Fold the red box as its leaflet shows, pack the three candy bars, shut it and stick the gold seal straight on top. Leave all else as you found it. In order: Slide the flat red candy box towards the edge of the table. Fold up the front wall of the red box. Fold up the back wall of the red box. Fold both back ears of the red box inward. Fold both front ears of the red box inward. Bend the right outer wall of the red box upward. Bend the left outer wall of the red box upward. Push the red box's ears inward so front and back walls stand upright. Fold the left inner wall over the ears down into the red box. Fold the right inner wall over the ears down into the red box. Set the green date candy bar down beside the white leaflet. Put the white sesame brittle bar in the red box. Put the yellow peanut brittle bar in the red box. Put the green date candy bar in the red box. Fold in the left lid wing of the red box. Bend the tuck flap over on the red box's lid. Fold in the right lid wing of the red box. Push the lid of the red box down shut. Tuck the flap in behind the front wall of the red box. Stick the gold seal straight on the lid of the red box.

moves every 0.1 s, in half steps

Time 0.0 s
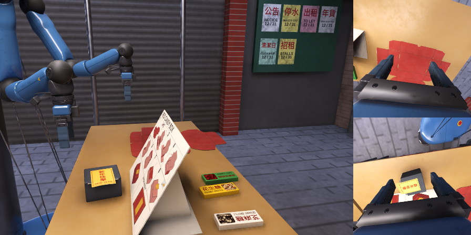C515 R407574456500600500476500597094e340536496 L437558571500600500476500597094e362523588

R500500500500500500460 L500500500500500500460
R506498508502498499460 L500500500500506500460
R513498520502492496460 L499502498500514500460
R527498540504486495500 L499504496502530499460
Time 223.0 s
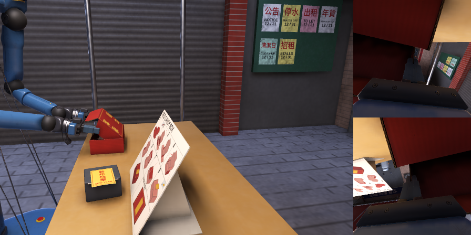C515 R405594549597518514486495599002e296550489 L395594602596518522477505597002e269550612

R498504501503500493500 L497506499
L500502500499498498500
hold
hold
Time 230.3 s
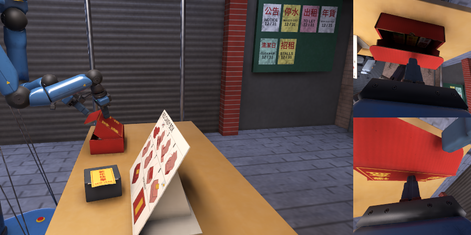C515 R407584576510592537438477575000e334547515 L383578575569571513481500598000e277551613

hold
hold
R502500499 L497518499500502500500
R502500499500502500500 L497534499500504500500
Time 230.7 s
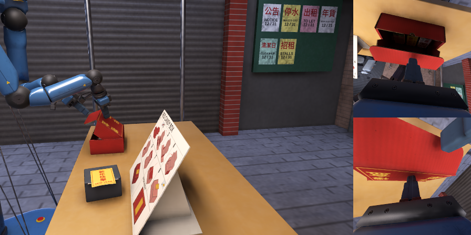C515 R407584576510592537438477575000e334547515 L383580575569571513482500598000e277551613

R502500499 L501536502
L505532504
R500500500 L509530503
R498502501 L511530502
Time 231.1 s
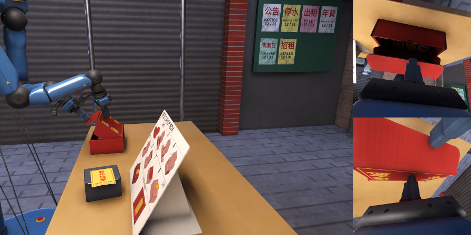C515 R408584576510592537439477576000e334547515 L384587576570571512483500598000e276551613

R497504499 L516530502
R496504501 L521530503
R496504501 L521524503
R494506499 L518518502
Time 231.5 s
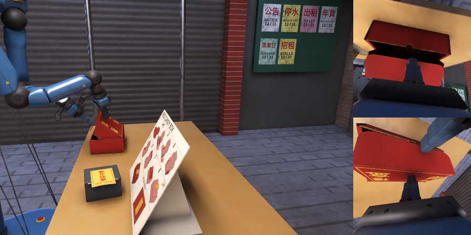C515 R407585576510592537439477576000e333547515 L388594576570571512483500598000e279551611

R494506499 L514516503
R493508500 L511516502
R493510500 L508518502
R490512499 L503518501
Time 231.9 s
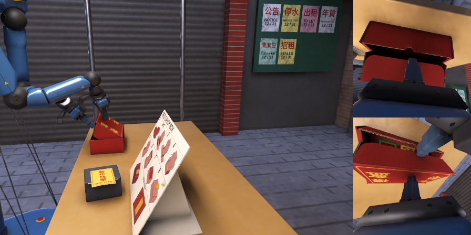C515 R406586576510592537439477576000e332547514 L390598577570571512483500599000e280551610

R490514499 L500518500
R488516501 L497518499
R489518502 L497514499
R489518502 L498512501
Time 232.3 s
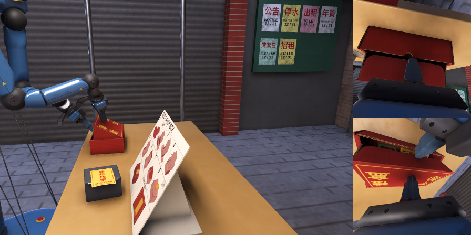C515 R403590576510592537439477576000e330548513 L389601576570571512483500599000e280551610

R489520502 L498508501
R488522501 L497504499
R491518501 L497498499
R492514503 L494492499
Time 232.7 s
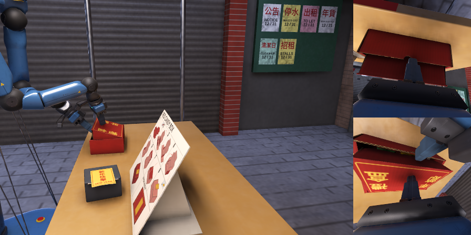C515 R401593576510592537439477576000e328549513 L388603576569571512483500598000e279551611

R495514503 L486486500
R497516502 L475484502
R499518503 L465480509
R502520503 L463476517
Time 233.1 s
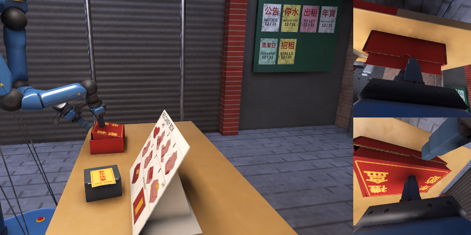C515 R401597576510593536439477576000e327549512 L383599577570571512483500599000e275551614

R503520505 L470476527
R503520505 L479478533
R505520504 L485484532
R505518504 L491490526
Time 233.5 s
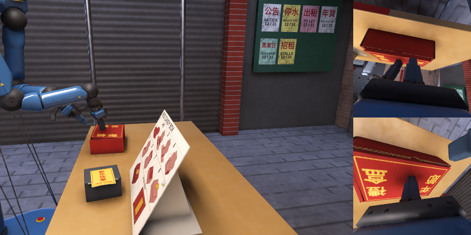C515 R401601577510593536439477576000e328549513 L377594584570571512483500599000e268549617

R502516503 L496494515
R501514502 L499498506
R500514500
R500512500
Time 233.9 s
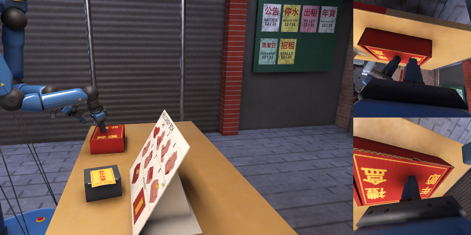C515 R401604577510592537439477576000e328549513 L377594586570571512483500599000e266548618

R498512501
R497514499
hold
L503500501
hold
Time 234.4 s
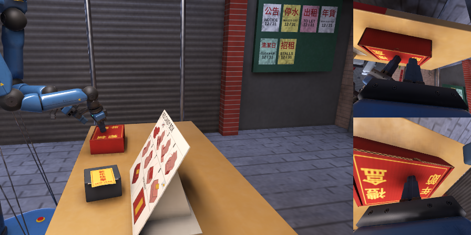C515 R401604577511592537439477576000e328549513 L376594585570571512483500599000e266548618

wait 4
L504502502
hold
L503500501
hold
hold
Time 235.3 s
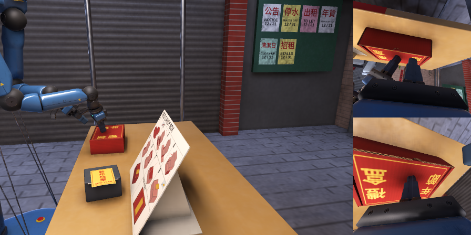C515 R401604577511592537439477576000e328549513 L377594586570571512483500599000e266549618

R497500499 L500494507
R497484499501500504526 L497486517
R493466500508498512500 L487480523
R486454497516496520500 L473476525
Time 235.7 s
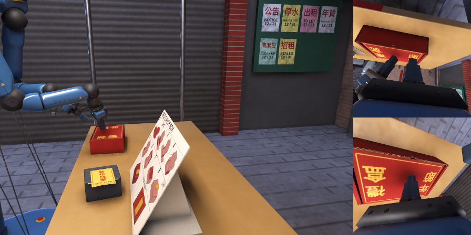C515 R400599577504591541440470574001e328549513 L375591589570571512483500599000e263548618

R478458493528492534500 L463478525
R471464493540490548500 L460484522
R470474491546488558500 L466492513
R469482490549488561500 L477498506
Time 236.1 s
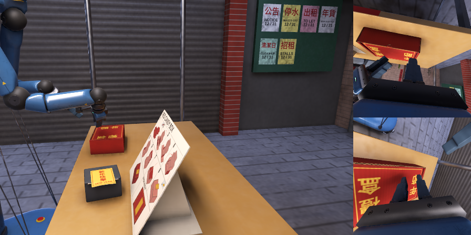C515 R393592575469570565454429554026e335547511 L367588593570571512483500599000e255544622

R473482489547490555500 L489500502
R479484490538492546500
R484488491528494534500
R489490495517496522500
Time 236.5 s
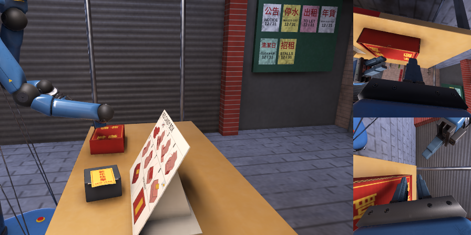C515 R389589573448537577478407530026e345543510 L366588593570571512483500599000e254544623

R493494497508496509500
R497500499501498502500
hold
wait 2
L500500500
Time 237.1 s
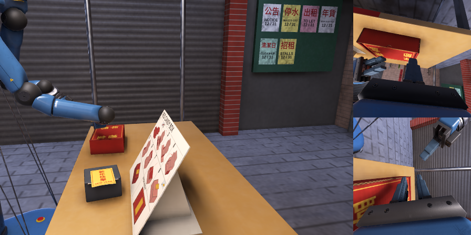C515 R389589573446535577480406528026e347542510 L366588594570571512483500598000e254544623

hold
R499502498 L497500499
hold
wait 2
B501498499
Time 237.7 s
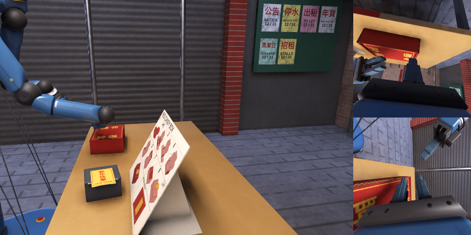C515 R389589573446535577480406528026e347542510 L366588593570571512483500599000e254544623

B503493498
R500500500 B506485495
B508476493
B511469490
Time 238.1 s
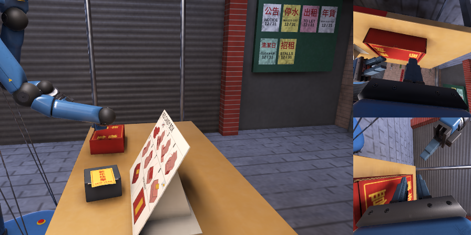C515 R393589565448535578480406529026e350542503 L370588586570571510484501599000e258544618

B514462488
B516456486
B518450485
B519447484
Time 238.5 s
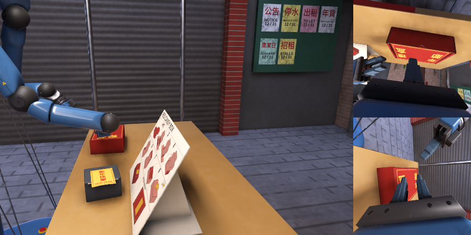C515 R405589540451535580482406530026e358542483 L383588562570571508489500599000e271544601

B520443482
B521439481
B523436480
B523435480
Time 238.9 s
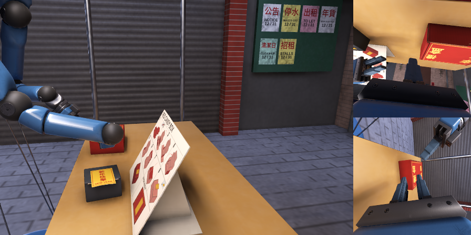C515 R419589507456535583484406531026e368542454 L398588530571571503495500600000e289544577

B523435479
B522436480
B522438481
B521441481
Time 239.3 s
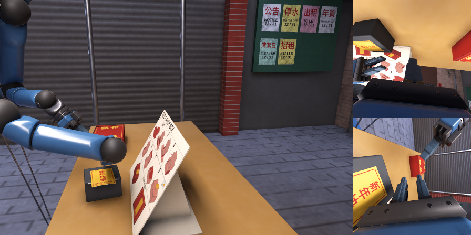C515 R431589472461535585486406531026e377542422 L412588497571571499501500600000e305544550

B520444482
B518449484
B517454486
B515460487
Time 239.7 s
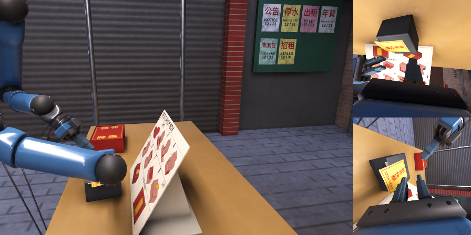C515 R439589444465534587487406532026e383542396 L422588470571571496506500600000e318544527

R498498504500500500500 B513466489
B510473491
B507480494
B504488497
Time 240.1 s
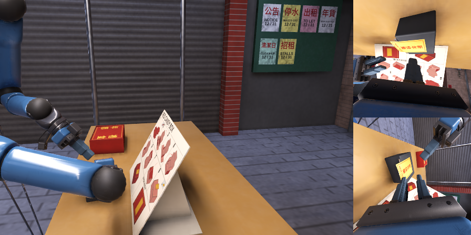C515 R443589430467534588488406532026e386542381 L426588456570571494508500600000e324544514

hold
hold
B500500500
R499504506
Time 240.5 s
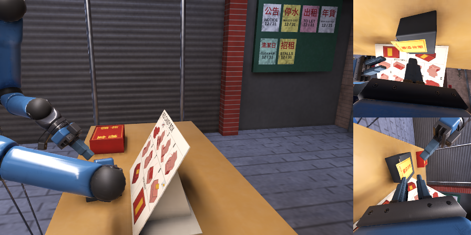C515 R442589431468535588488406532026e386542380 L425588457571571494508500600000e325544513

R499510506
R498518511
R496526519
R495534525
